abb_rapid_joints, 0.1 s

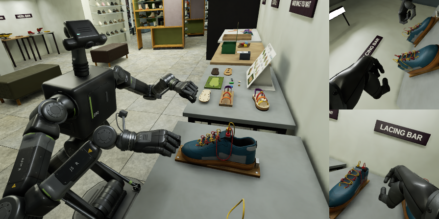R joints 42 58 -27 135 30 -55 65, 509 -177 185, 52 42 -74, 82 -1 57, 4, tips 17 33 106, 18 61 108, 7 43 74, -10 41 66, -22 39 60. L joints 28 49 -12 131 48 -38 -16, 514 176 188, 81 -19 -56, -29 70 -65, 7, tips 18 -31 106, 18 -63 108, 7 -43 74, -10 -40 66, -21 -39 59. Torso joints 203. Base. Camera 668 -660 607, -31 82 -47, 94 32 -6
T_ROB_R: MoveAbsJ [41.8,58.1,-27.3,134.7,30.3,-54.7,64.7], vmax, fine, tool0;
T_ROB_R: g_MoveTo 4.3;
T_ROB_R: Set_thumb [17.4,32.9,106.3];
T_ROB_R: Set_index [18.1,61.3,107.8];
T_ROB_R: Set_middle [6.6,43.1,74.2];
T_ROB_R: Set_ring [-9.7,40.7,65.8];
T_ROB_R: Set_little [-21.6,39.3,59.5];
T_ROB_L: MoveAbsJ [27.6,49.2,-12.0,131.3,48.1,-37.5,-16.0], vmax, fine, tool0;
T_ROB_L: g_MoveTo 6.6;
T_ROB_L: Set_thumb [17.6,-31.3,106.4];
T_ROB_L: Set_index [17.9,-62.5,108.2];
T_ROB_L: Set_middle [6.6,-43.3,73.8];
T_ROB_L: Set_ring [-10.0,-40.4,65.9];
T_ROB_L: Set_little [-21.3,-38.6,59.1];
Set_torso [203.4];
Set_base [0.0,0.0,0.0];

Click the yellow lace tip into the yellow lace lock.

Stop;
